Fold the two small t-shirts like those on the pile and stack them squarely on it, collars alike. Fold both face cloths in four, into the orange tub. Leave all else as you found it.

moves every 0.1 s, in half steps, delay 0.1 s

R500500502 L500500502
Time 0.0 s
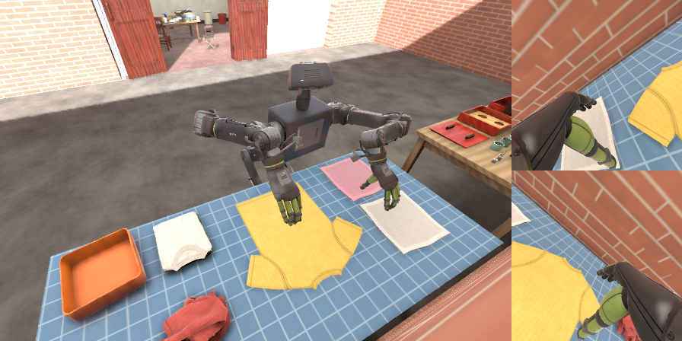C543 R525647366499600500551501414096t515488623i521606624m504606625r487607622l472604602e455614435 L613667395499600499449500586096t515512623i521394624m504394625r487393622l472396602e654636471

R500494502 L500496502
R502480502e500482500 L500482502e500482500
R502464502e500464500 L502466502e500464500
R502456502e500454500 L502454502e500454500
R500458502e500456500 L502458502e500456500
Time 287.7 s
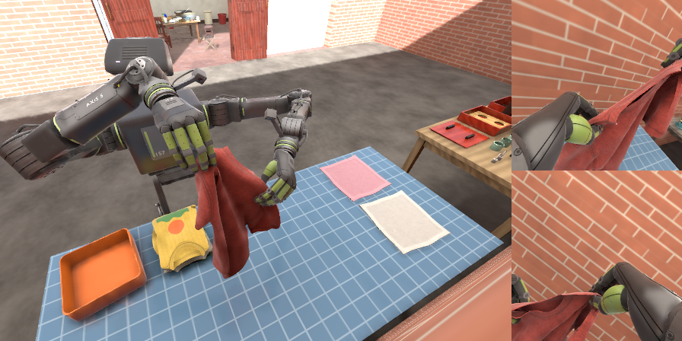C543 R477573332537582456549443434000t515539625i522550626m505547626r487547622l473549609e381580345 L502608344433557451455521587000t514457623i519443625m503446624r488449622l473447609e542605460

R468504481502498498500 L502472489499502470500
R472506478502496498500 L502472489497500468500
R474510476 L501472492497500468500
R473512474502498498500 L499470492497498470500
R474512476501498496500 L499468492497498470500
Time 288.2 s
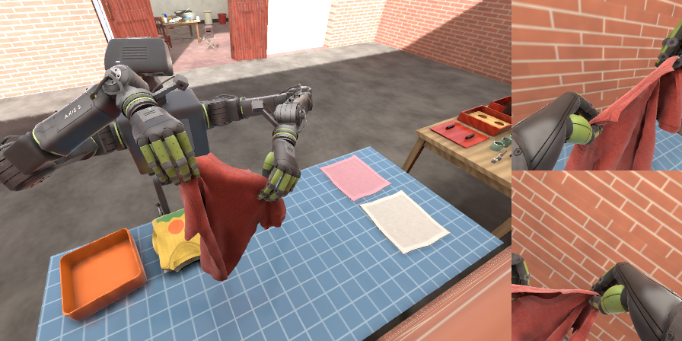C543 R470575325540582458549443434000t515539625i522550626m505547626r487547622l473549609e373585342 L504601341452573451463535586000t514456623i519443625m503446624r488449622l473447609e541599455

R474512476502498498500e466514491 L499468492495498470500
R476512476502498498500 L499470492495496470500
R476512478502498498500 L497472492495494472500
R478512479 L494472491496494474500e488470486
R478512479 L492472489496494474500e485468484
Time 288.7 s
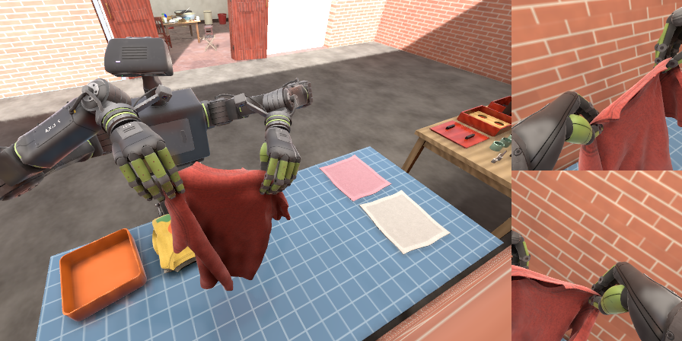C543 R464578318542582460549443434000t515539625i522550626m505547626r487547622l473549609e365590340 L505593338475581446471547584000t514456623i519443625m503446624r488449622l473447609e538592451

R481512481500498498500 L490474488496494476500
R481514483502498498500 L488474488496494478500
R483514483 L488476488496494478500
R483512485 L488476488497492480500
R486512486500498498500 L488480490497492482500
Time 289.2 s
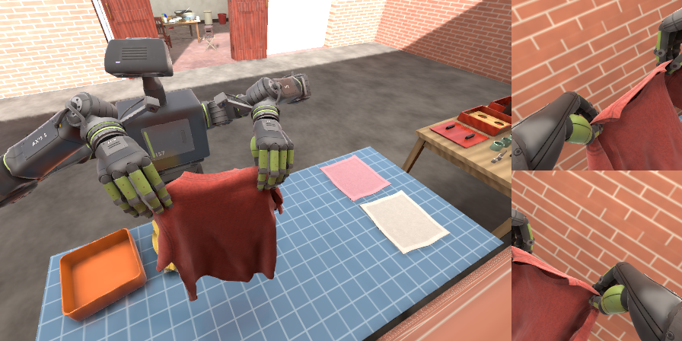C543 R460582313543582461549443434000t515539625i522550626m505547626r487547622l473549609e360594338 L503586334495582443476554580000t514456623i519443625m503446624r488449622l473447609e534585445

R488510488 L488480490497494484500
R491506493 L491488495498496490500
hold
hold
L500500502
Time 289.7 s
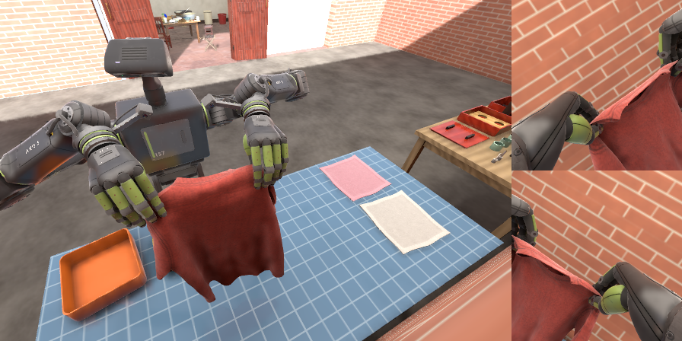C543 R458583311544581462549442435000t515539625i522550626m505547626r487547622l473549609e358596338 L502583332504582442478557579000t515456623i519443625m503446624r488449622l473447609e532582443

hold
hold
hold
hold
hold
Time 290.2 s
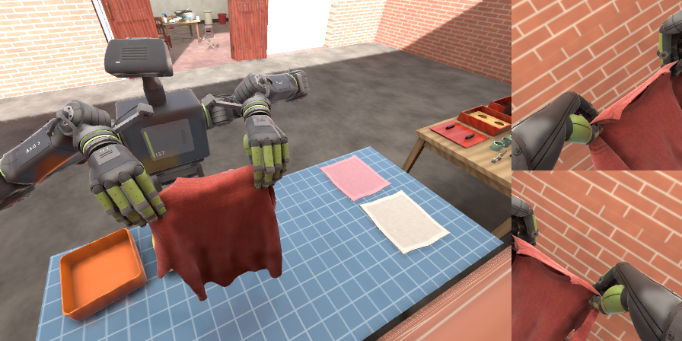C543 R458583311544581462549442435000t515539625i522550626m505547626r487547622l473549609e358596338 L502583332503582442478557579000t515456623i519443625m503446624r488449622l473447609e532582443

hold
hold
hold
hold
hold
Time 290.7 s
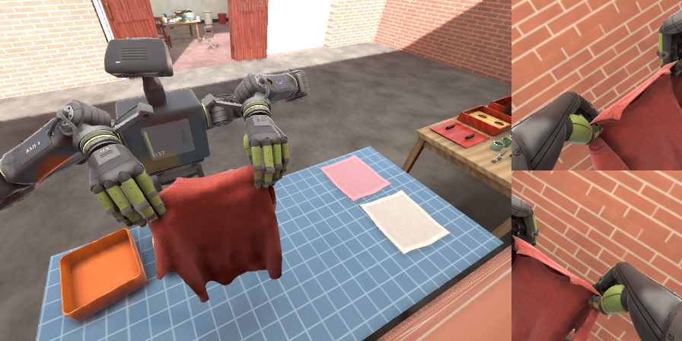C543 R458583311544581462549442435000t515539625i522550626m505547626r487547622l473549609e358596338 L502583332503582442478557579000t515456623i519443625m503446624r488449622l473447609e532582443

hold
hold
hold
hold
hold
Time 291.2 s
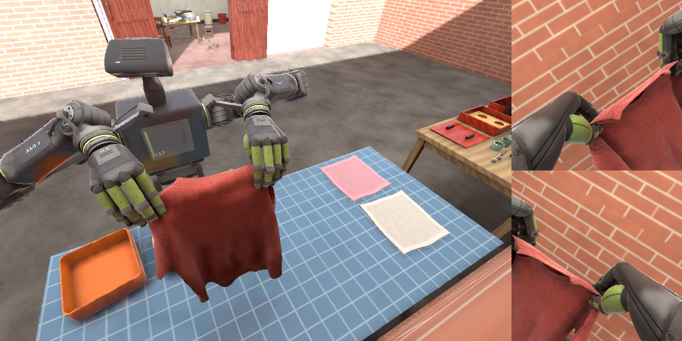C543 R458583311544581462549442435000t515539625i522550626m505547626r487547622l473549609e358596338 L502583332503582442478557579000t514456623i519443625m503446624r488449622l473447609e532582443

hold
hold
hold
hold
B499504500
B497512500
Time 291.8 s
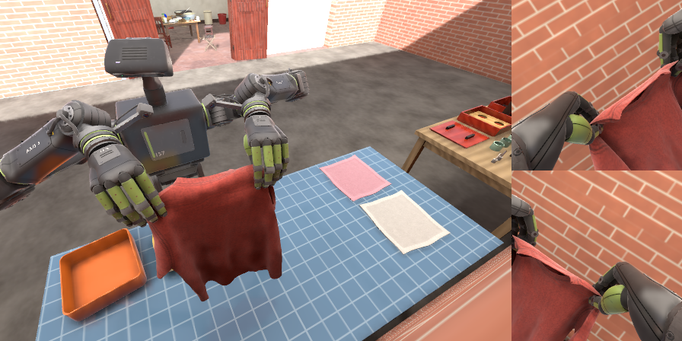C543 R458583311544581462549442435000t515539625i522550626m505547626r487547622l473549609e358596338 L502583332503582442478557579000t515456623i519443625m503446624r488449622l473447609e532582443

B494522500
B491532501
B488541501
B486549501
B485554500
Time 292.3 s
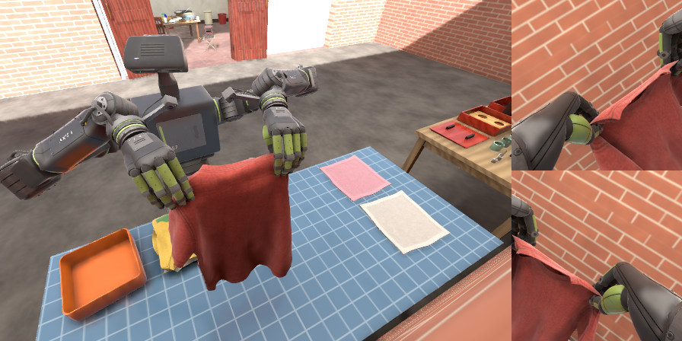C543 R473583324544581462549442435000t515539625i522550626m505547626r487547622l473549609e373596351 L516583345504582442478557579000t515456623i519443625m503446624r488449622l473447609e547582456

B484558500
B483559501
B483560501
L499500504 B484559501
B485557500
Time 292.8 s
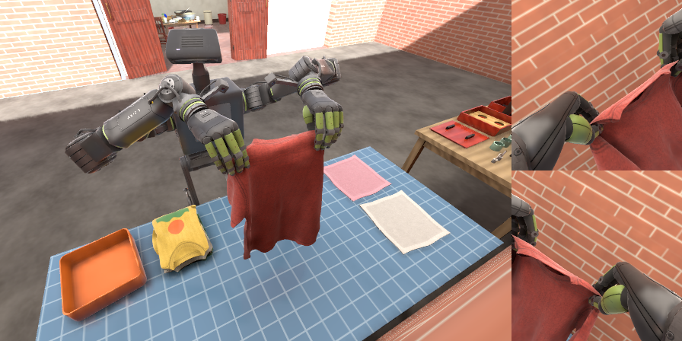C543 R498583347544581462549442435000t515539625i522550626m505547626r487547622l473549609e398596373 L542583368504581442477557579000t515456623i519443625m503446624r488449622l473447609e572582479

B486552500
B487545501
B489537501
B492529500
B495520500
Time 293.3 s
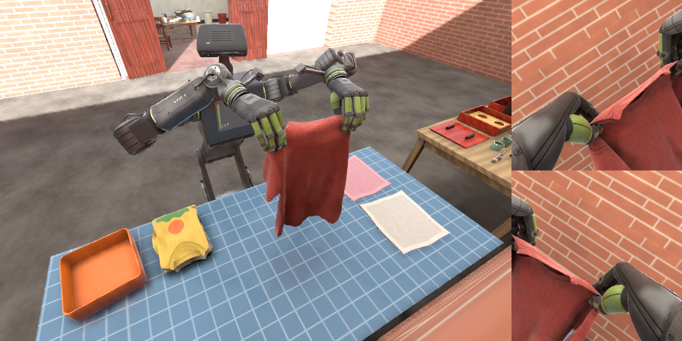C543 R517583364544581462550442435000t515539625i522550626m505547626r487547622l473549609e416596389 L560583385504581442477557579000t515456623i519443625m503446624r488449622l473447609e590582495

B497509500
hold
hold
hold
hold
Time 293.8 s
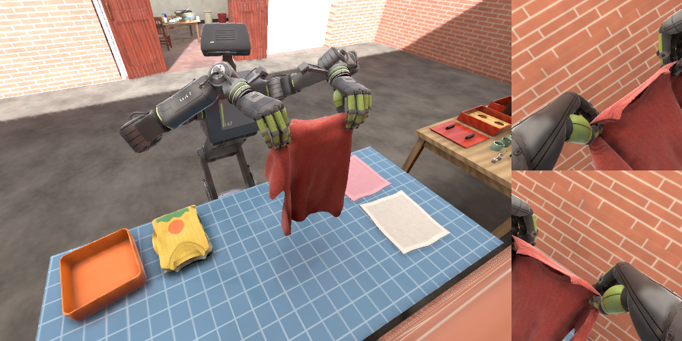C543 R518583364544581462549442435000t515539625i522550626m505547626r487547622l473549609e418596391 L561583386504582442477557579000t515456623i519443625m503446624r488449622l473447609e591582496

hold
hold
hold
hold
hold
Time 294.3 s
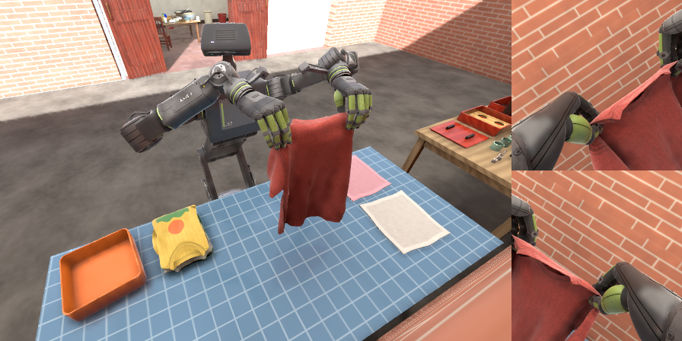C543 R518583365544581462550442435000t515539625i522550626m505547626r487547622l473549609e418596391 L562583386504582442477557579000t515456623i519443625m503446624r488449622l473447609e591582497

hold
hold
hold
hold
hold
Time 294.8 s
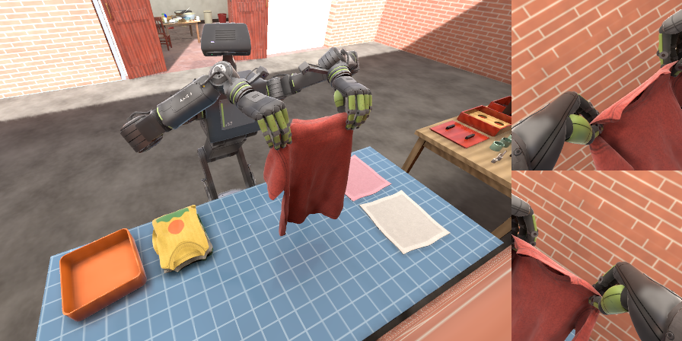C543 R518583365544581462550442435000t515539625i522550626m505547626r487547622l473549609e418596391 L562583386504582442477557579000t515456623i519443625m503446624r488449622l473447609e591582496

hold
hold
hold
hold
hold
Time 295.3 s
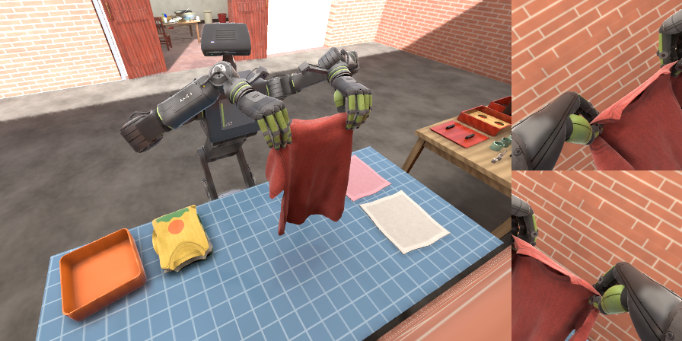C543 R518583365544581462550442435000t515539625i522550626m505547626r487547622l473549609e418596391 L562583386504582442477557579000t515456623i519443625m503446624r488449622l473447609e591582496

hold
hold
hold
hold
hold
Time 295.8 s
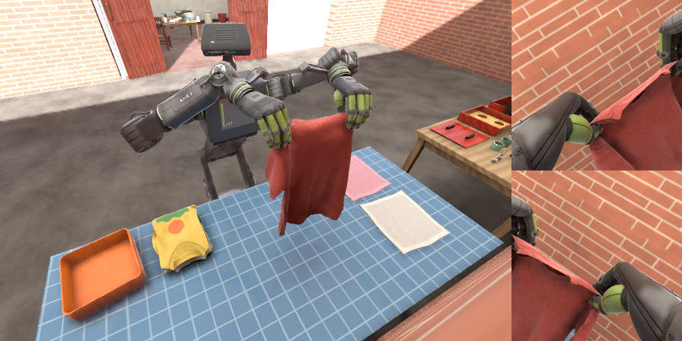C543 R518583365544581462550442435000t515539625i522550626m505547626r487547622l473549609e418596391 L562583386504582442477557579000t515456623i519443625m503446624r488449622l473447609e591582496

hold
hold
hold
hold
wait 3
R508502487498500500500 L508502487498500498500
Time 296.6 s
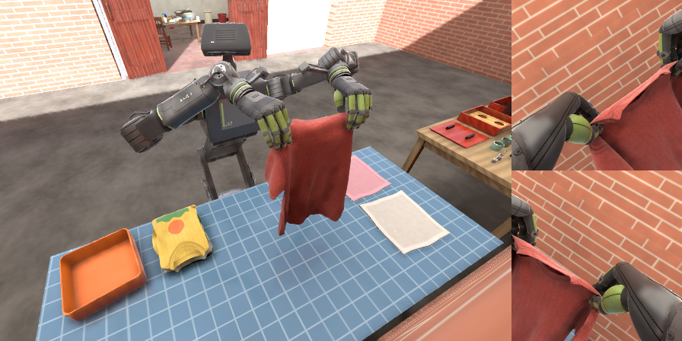C543 R518583365544581462550442435000t515539625i522550626m505547626r487547622l473549609e418596391 L562583386504582442477557579000t515456623i519443625m503446624r488449622l473447609e591582496

R516506473496498499500 L515502471
R520510464496498499500 L522504464497500496500
R520508462496498499500 L522504462495502497500
R522508462496498499500 L522506462495502497500
R522510460496498499500 L524506462495500497500
